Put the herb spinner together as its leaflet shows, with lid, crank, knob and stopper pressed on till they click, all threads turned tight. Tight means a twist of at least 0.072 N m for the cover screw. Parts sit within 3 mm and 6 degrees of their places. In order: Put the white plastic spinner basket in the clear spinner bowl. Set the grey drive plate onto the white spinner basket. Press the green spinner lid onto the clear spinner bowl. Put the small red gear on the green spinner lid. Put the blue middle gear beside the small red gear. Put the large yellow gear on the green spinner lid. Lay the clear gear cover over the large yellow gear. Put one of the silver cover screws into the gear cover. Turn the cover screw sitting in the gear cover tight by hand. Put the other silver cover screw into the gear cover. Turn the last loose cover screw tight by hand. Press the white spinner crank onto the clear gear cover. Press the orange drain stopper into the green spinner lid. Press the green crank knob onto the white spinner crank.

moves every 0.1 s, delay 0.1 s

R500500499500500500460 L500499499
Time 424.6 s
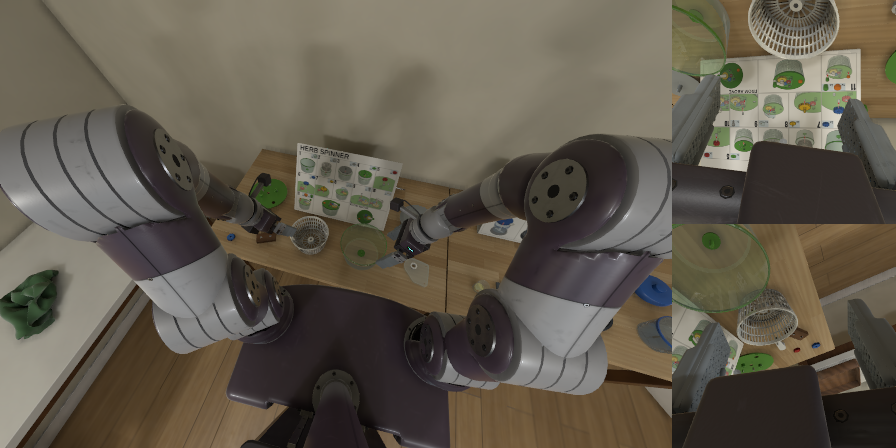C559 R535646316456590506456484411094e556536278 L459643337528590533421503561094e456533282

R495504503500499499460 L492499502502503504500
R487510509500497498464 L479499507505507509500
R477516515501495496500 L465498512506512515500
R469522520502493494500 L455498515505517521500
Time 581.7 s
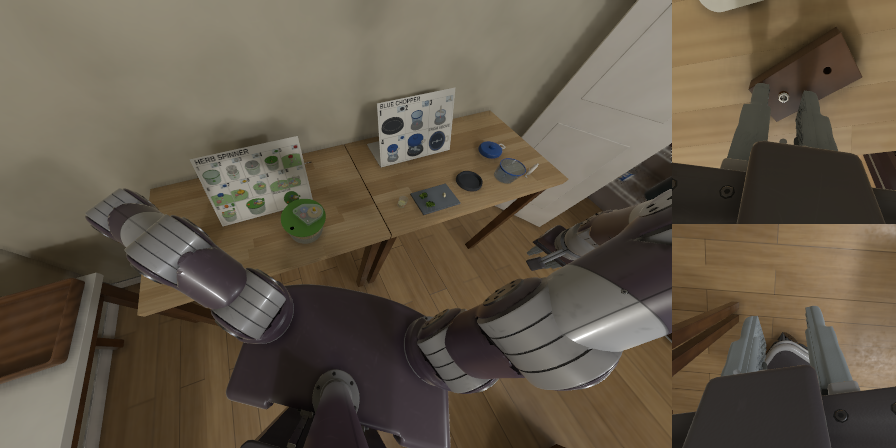C559 R637640308529594518554500416034e580538271 L369711327500600500600500498024e398593309

hold
hold
L501500500500500500476
hold
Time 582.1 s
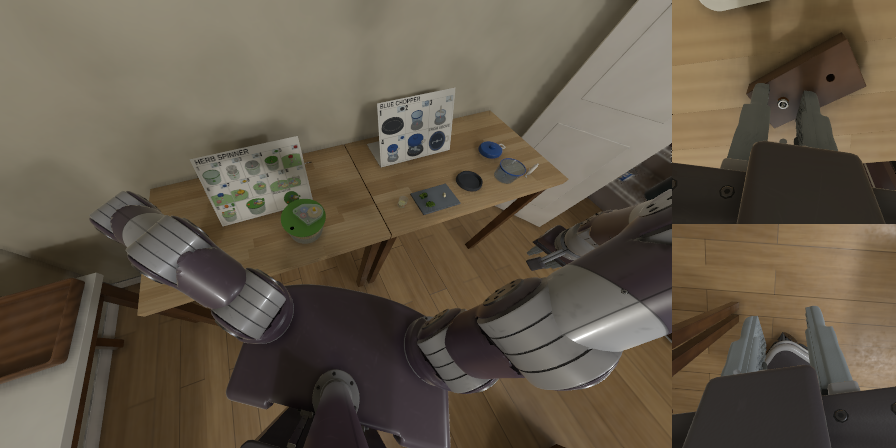C559 R637640308529594518554500416034e580538271 L370712327500600500600500501024e398594309

hold
hold
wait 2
L501487499500499500500
L502475500500498500500
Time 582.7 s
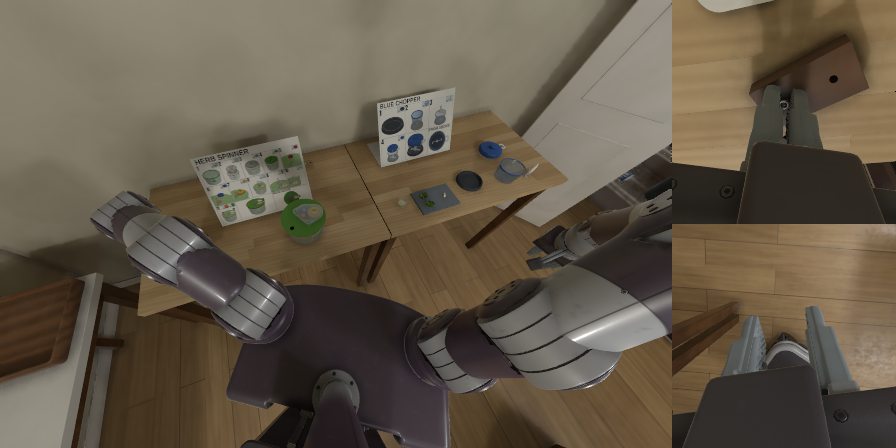C559 R637640308529594518554500416034e580538271 L370712327500600500600500501008e398594310

L509471504501492500500
L517473509501485500500
L525479513500478500500
L531486517500472500500
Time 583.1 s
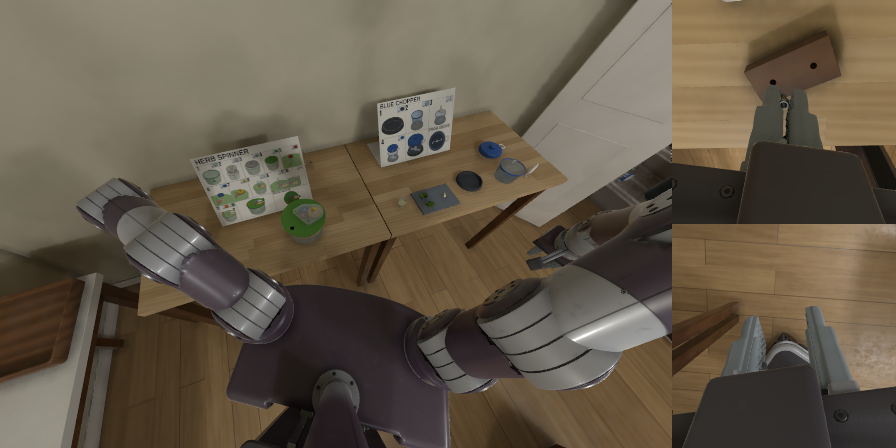C559 R637640308529594518554500416034e580538271 L373701329499600501599501514008e402583310

L534489519501469500500
L535489519502469500500
L534489518502470500500
L534489518502469499500
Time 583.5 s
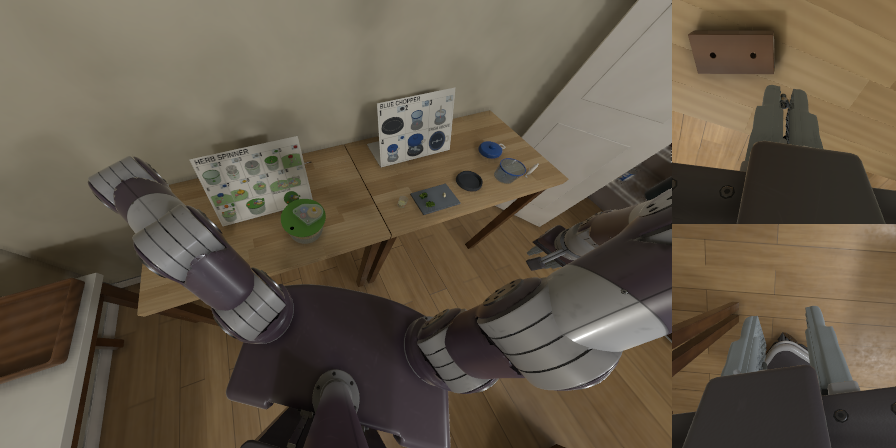C559 R637640308529594518554500416034e580538271 L388696337497600502583502556008e412576315

L534489518502469498500
L533489519502469499500
L534489519502469499500
L534490518502469498500
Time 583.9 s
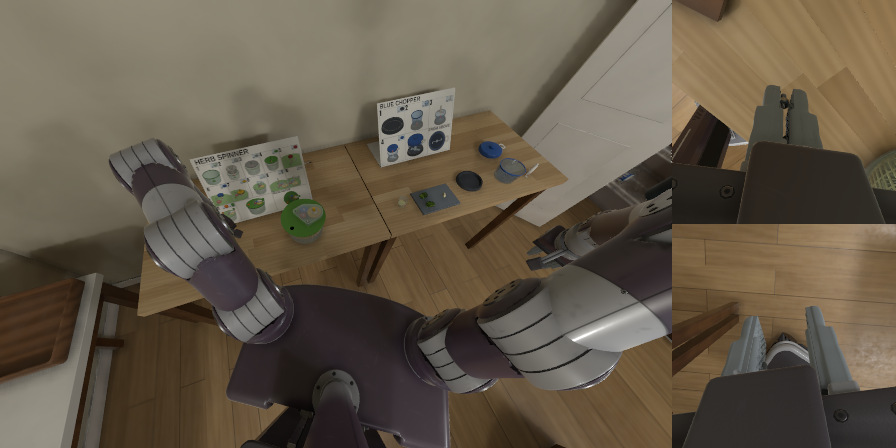C559 R637640308529594518554500416034e579538271 L402691346496600503548499588008e422571321

L534490519502469498500
L534489519501469498500
L534489518501469498500
L534489519501469498500
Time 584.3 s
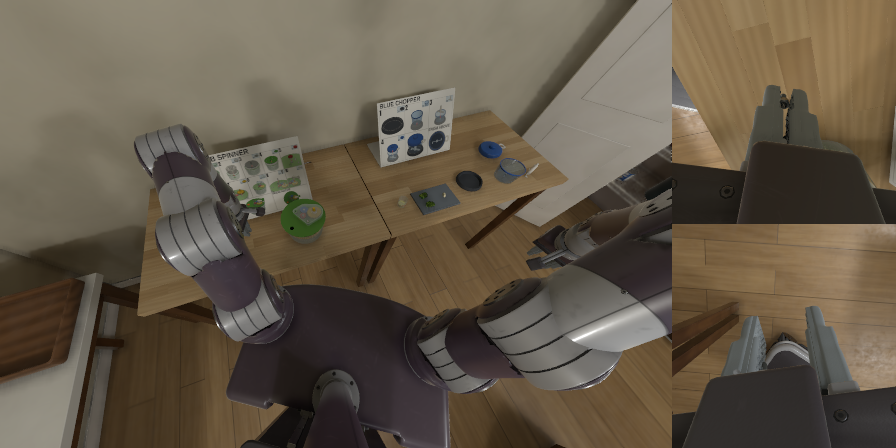C559 R637640308529594518554500416034e579538271 L417687354497600504503497600008e433567325

L534489519501469497500
L533489518500469497500
L533489518500469498500
L534489519500469498500
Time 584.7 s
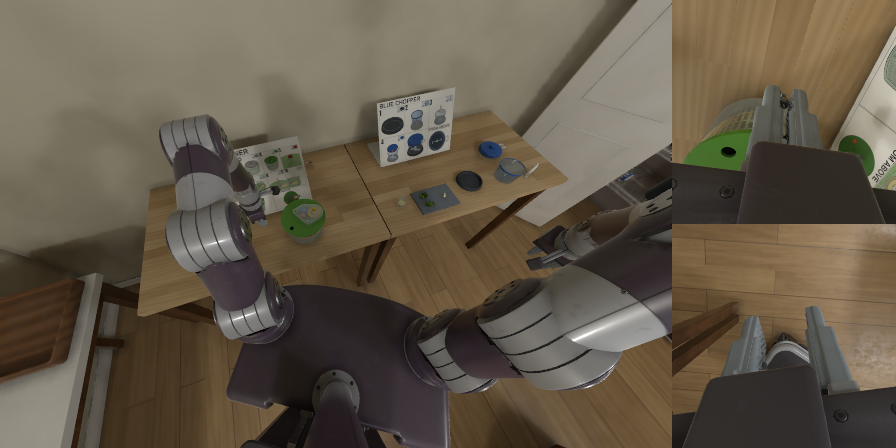C559 R637640308529594518554500416034e579538271 L432682362498600503457497590008e443565328

L534490518500470498500
L534490518499469499500
L533489518499469499500
L532491518500471499500
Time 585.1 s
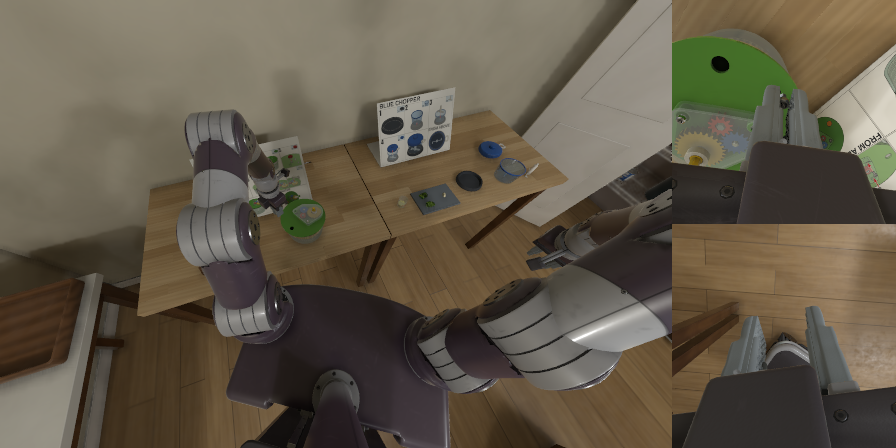C559 R637640308529594518554500416034e579538271 L448678370499600501420498560008e452564330

L525500514500477499500
L516510508500485499500
L508516504500492499500
L503517502
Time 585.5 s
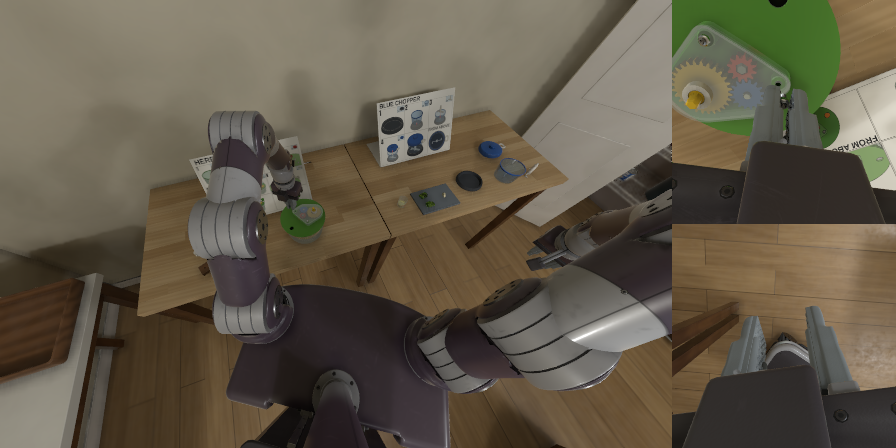C559 R637640308529594518554500416034e579538271 L459678377500600500404500529008e458566333

L500510500501499500500
hold
hold
hold
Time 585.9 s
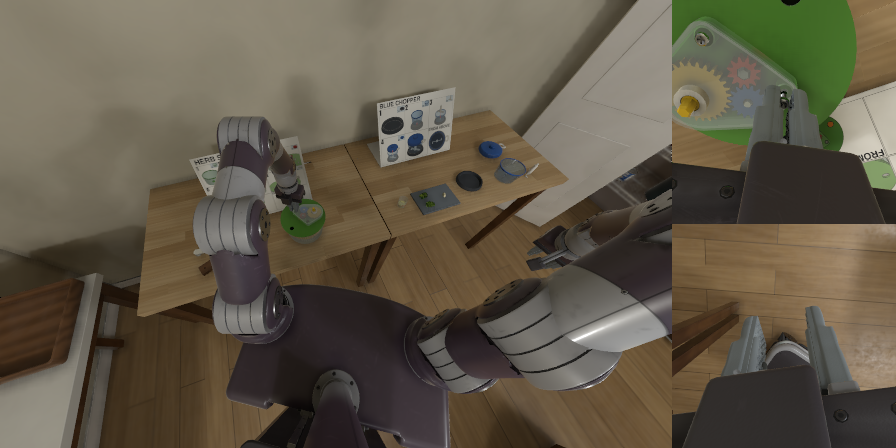C559 R637640308529594518554500416034e579538270 L460683377500600501403500526008e459570335

hold
hold
L499500499
hold
L499499499
